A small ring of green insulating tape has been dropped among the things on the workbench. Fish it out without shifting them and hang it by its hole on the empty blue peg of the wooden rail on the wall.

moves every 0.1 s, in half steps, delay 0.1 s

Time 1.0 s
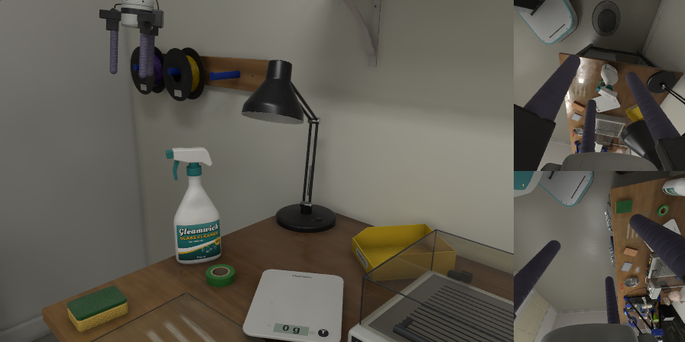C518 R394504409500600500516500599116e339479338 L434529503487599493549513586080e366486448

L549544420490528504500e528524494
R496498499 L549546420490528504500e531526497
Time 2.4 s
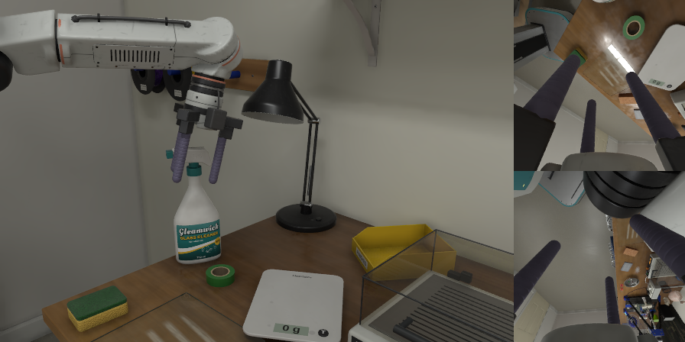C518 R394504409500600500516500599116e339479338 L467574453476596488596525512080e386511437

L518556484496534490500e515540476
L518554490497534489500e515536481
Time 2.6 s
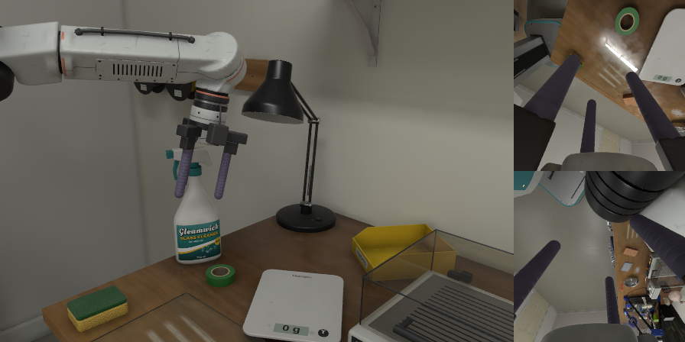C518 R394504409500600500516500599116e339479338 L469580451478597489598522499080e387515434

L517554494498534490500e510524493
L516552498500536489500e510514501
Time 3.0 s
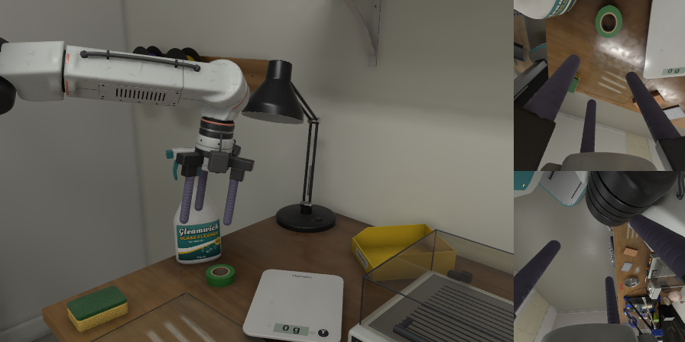C518 R394504409500600500516500599116e339479338 L474593451483598494595514472080e388518433

L513550510501534490500e510514504
L513550512501536490500e510512507
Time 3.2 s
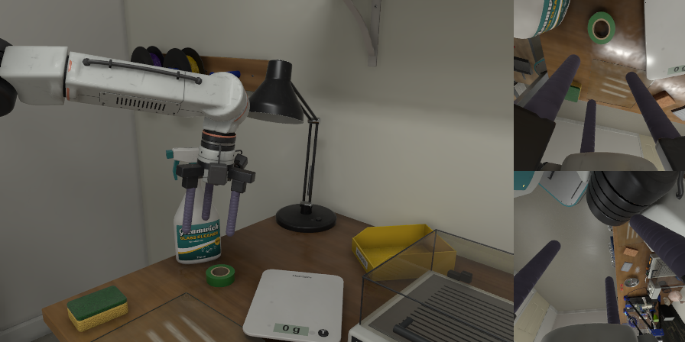C518 R394504409500600500516500599116e339479338 L475599452486599496591511460080e389519433

L512548517503536491500e509512508
L509546520503534491500e510510510
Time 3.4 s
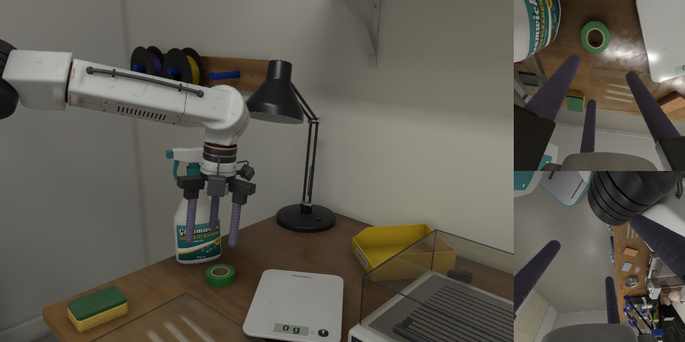C518 R394504409500600500516500599116e339479338 L477604454488599499585509447080e390519434

L508546521503534491500e509508511
L506546523505534491500e509508511
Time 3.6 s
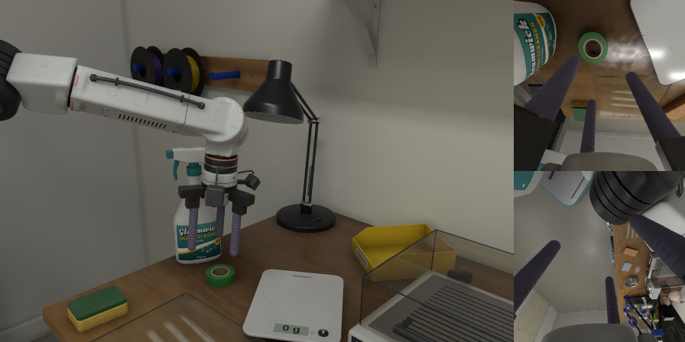C518 R394504409500600500516500599116e339479338 L478610456491600501577507437080e390520435

L505544521504532493500
L503536520504528493500
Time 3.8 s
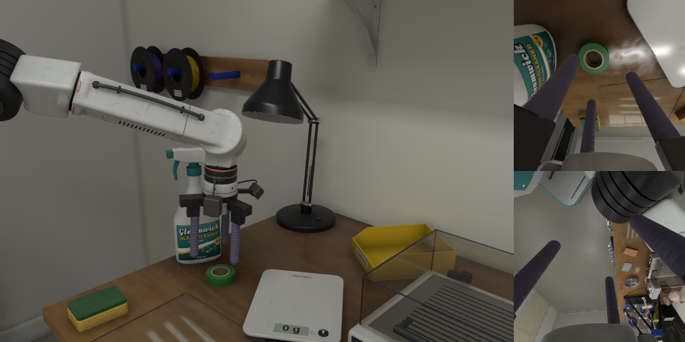C518 R394504409500600500516500599116e339479338 L479615459494600503569507428080e391520436

L500530517504522496500e506506508
L497520511503516497500e506502514
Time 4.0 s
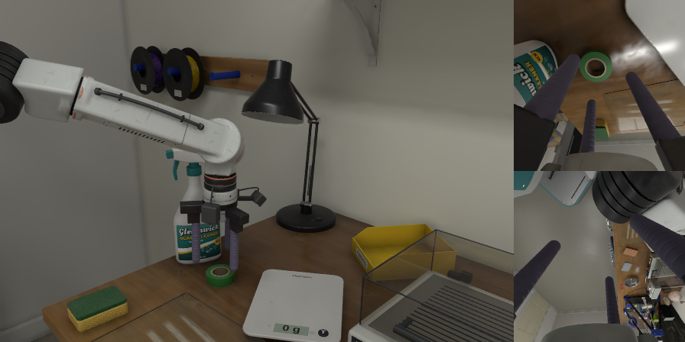C518 R394504409500600500516500599116e339479338 L479619461496600505562507422080e391520436

L497512509503510497500e504502510
L497502503501504499500e504506504
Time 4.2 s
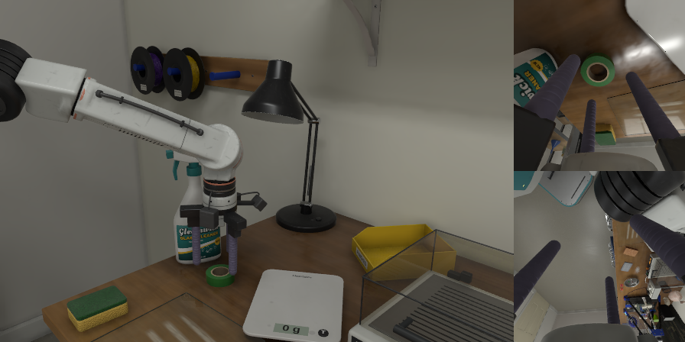C518 R394504409500600500516500599116e339479338 L479621462497600506559507419080e391520437

hold
hold
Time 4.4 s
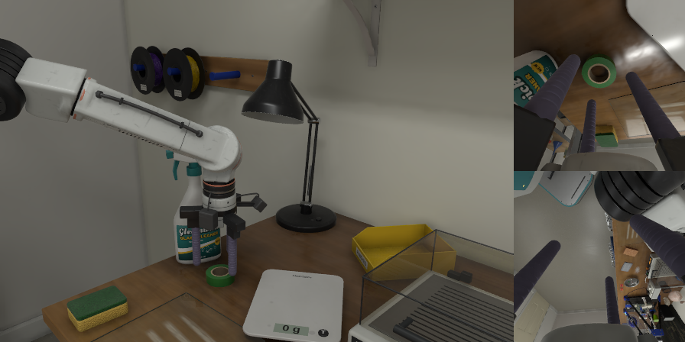C518 R394504409500600500516500599116e339479338 L479621462497600506559507419080e391520437

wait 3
L496496499
hold
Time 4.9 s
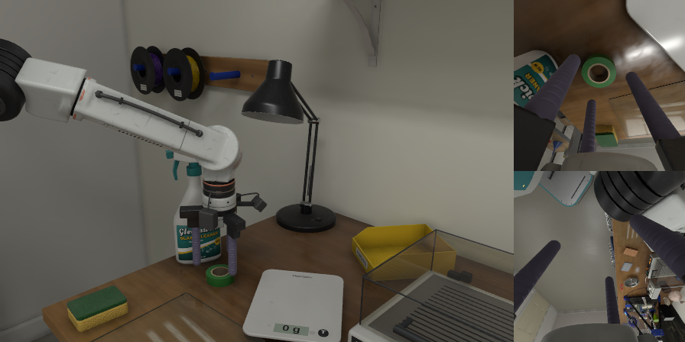C518 R394504409500600500516500599116e339479338 L479621462497600506559507419080e391520437

hold
L497500500
L496512502
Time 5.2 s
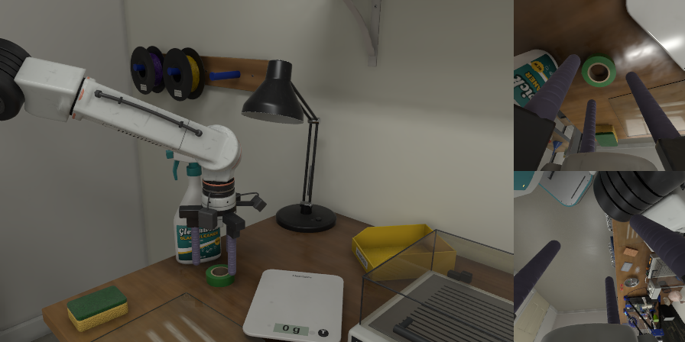C518 R394504409500600500516500599116e339479338 L479621462497600506559507419080e391520437

L496526504
L497530503
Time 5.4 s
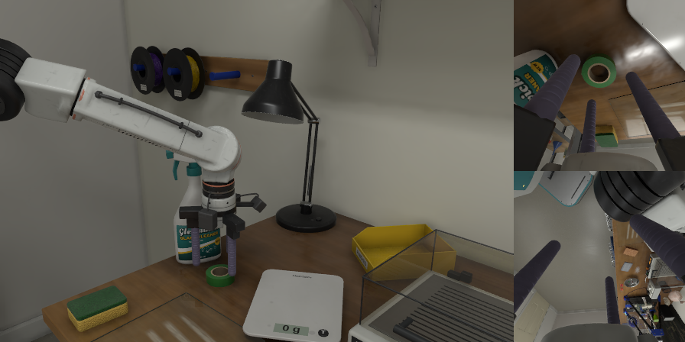C518 R394504409500600500516500599116e339479338 L479623462497600506559507419080e392521437

L499526501
L497520500
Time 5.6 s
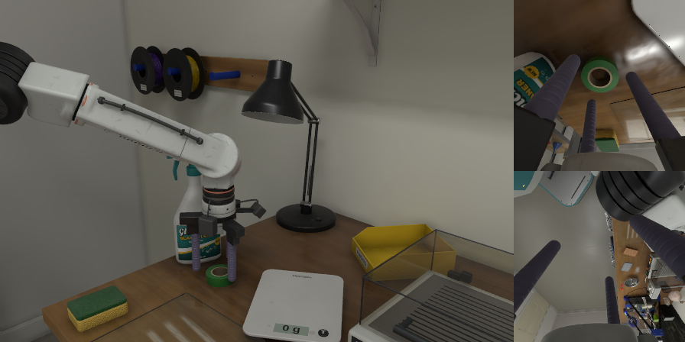C518 R394504409500600500516500599116e339479338 L479626462497600506559507419080e393523438

L497512500
L497504500
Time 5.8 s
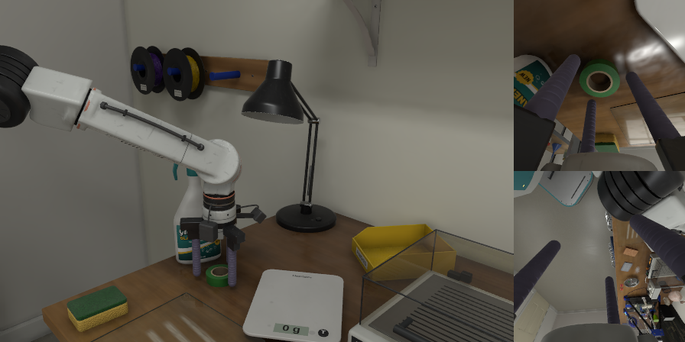C518 R394504409500600500516500599116e339479338 L479628462497600506559507419080e393523438

hold
L499498499
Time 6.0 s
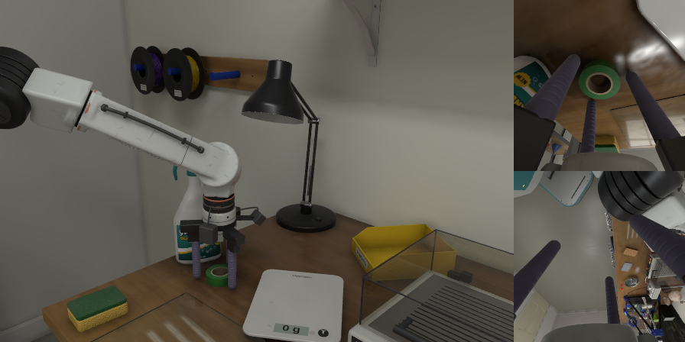C518 R394504409500600500516500599116e339479338 L479629462497600506559507419080e393523438

hold
L497498500500500500460
L497498500500500500460
L497498500500500500460
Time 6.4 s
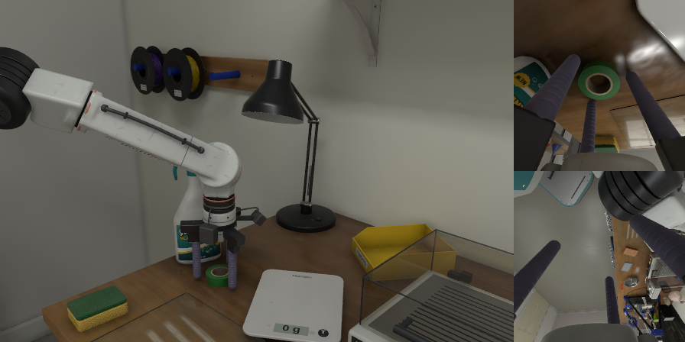C518 R394504409500600500516500599116e339479338 L479629463497600506559507419078e393523438

L499498499500500500460
L499498499500500500490
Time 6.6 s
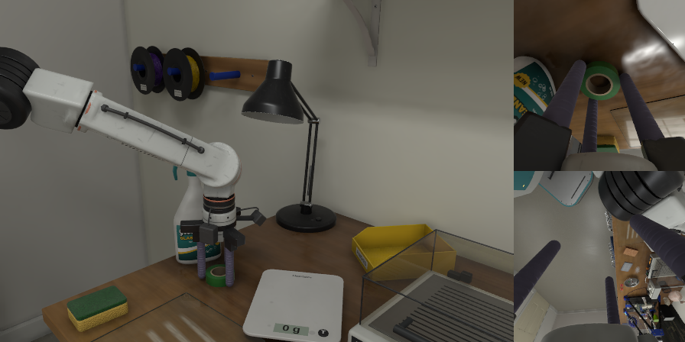C518 R394504409500600500516500599116e339479338 L479629463497600506559507419059e393524438

L496498499500500500490
L497494500501500499490
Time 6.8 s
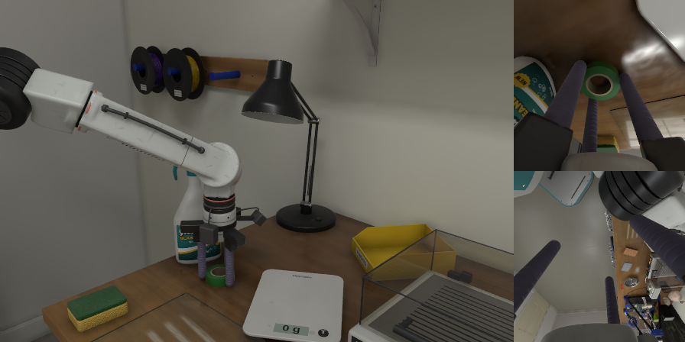C518 R394504409500600500516500599116e339479338 L479629462497600506559507419058e393524438

L499480499
L500460497500500500500
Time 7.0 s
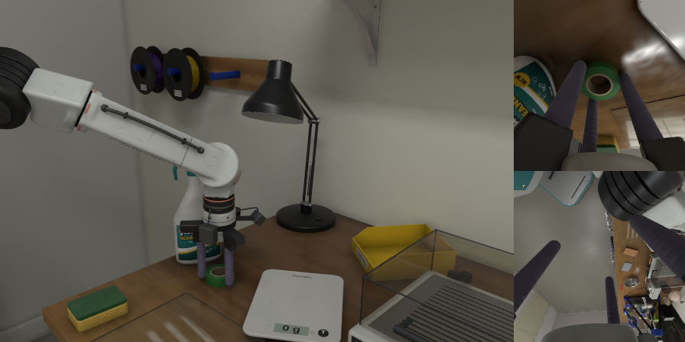C518 R394504409500600500516500599116e339479338 L479628463497600507559507419058e393523438

L500436486499500507500e500492508
L499418475497500514500e506498517
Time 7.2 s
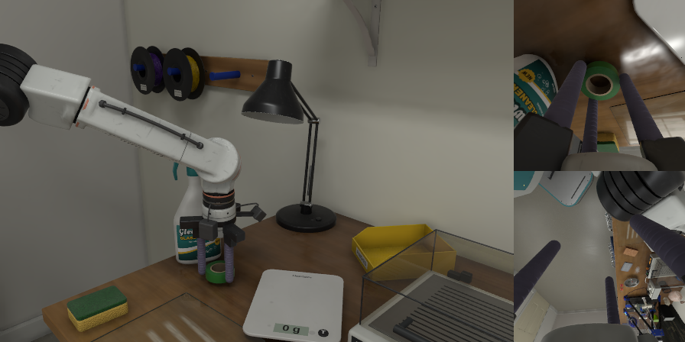C518 R394504409500600500516500599116e339479338 L479623462497600506559507419058e392521438

L498408465496500516500e508498524
L498402462496500516500e508498530
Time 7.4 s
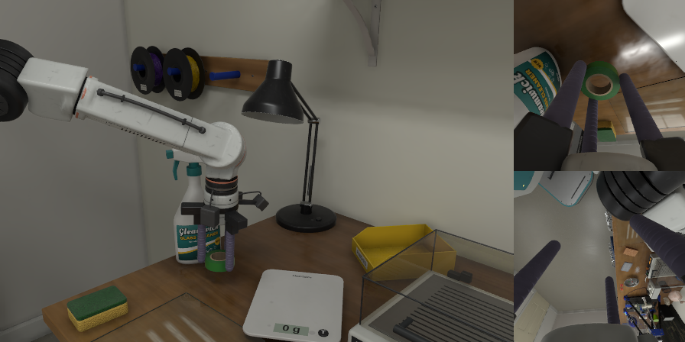C518 R394504409500600500516500599116e339479338 L479614459491599506558510419058e392519440

L494398463496500513500e509496528
L492398465496500513500e505500530
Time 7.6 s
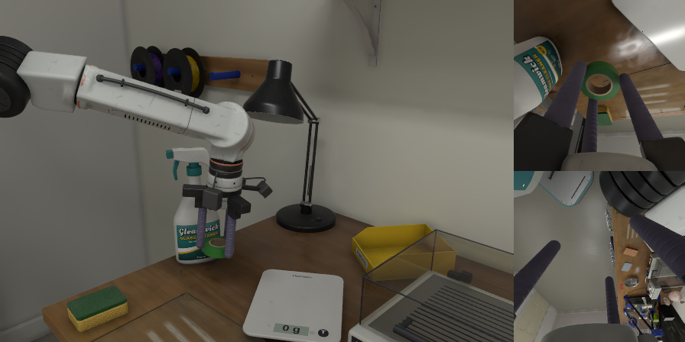C518 R395504409500600500516500599116e339479338 L479603454486599504557512419058e392518442

L488398472496500510500e506498528
L488396480497500506500
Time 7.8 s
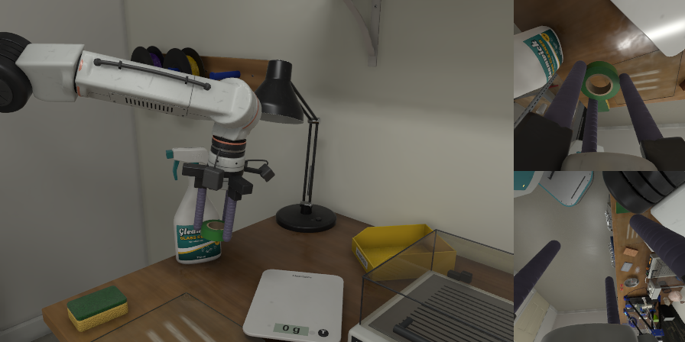C518 R394504409500600500516500599116e339479338 L478592451482598503557513419058e392516445

L487396490
L485398505
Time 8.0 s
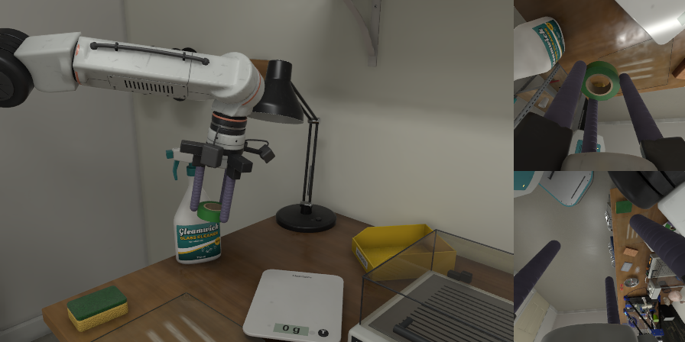C518 R394504409500600500516500599116e339479338 L478581449480598502557513419058e391513447

L483400523500500497500
L482406541504500493500
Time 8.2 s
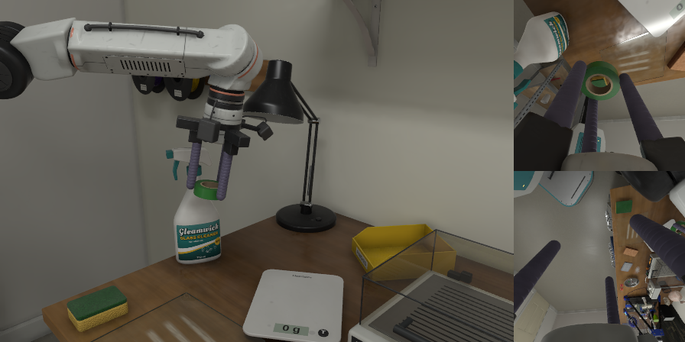C518 R394504409500600500516500599116e339479338 L476569450481598502557513419058e389509450

L484420560507500490500
L486434575510500487500e472462506
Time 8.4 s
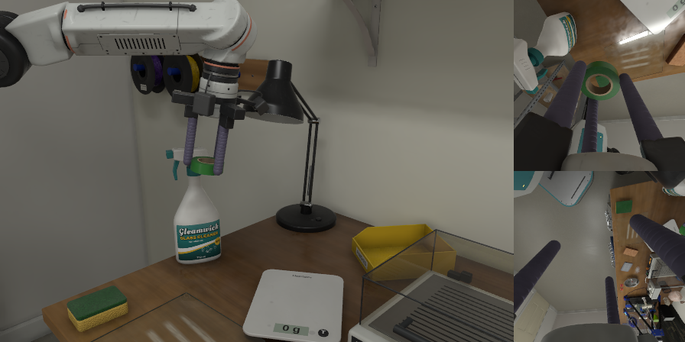C518 R394504409500600500516500599116e339479338 L475559456484599504557513419058e385504452

L486450589512502484500e469462498
L489462598514502483500e467464496
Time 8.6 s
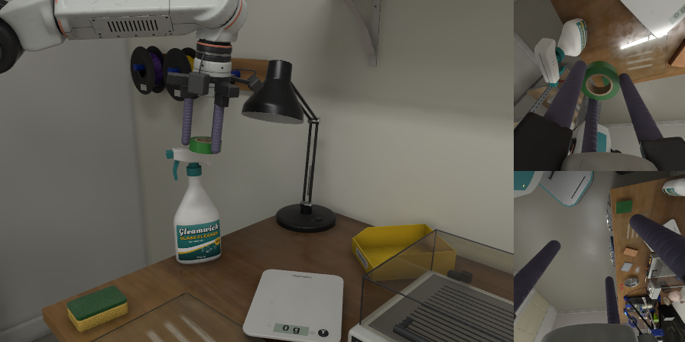C518 R394504409500600500516500599116e339479338 L474553465489599508558512419058e381499451

L491474602515502481500e469468495
L491480605518502478500e469470489
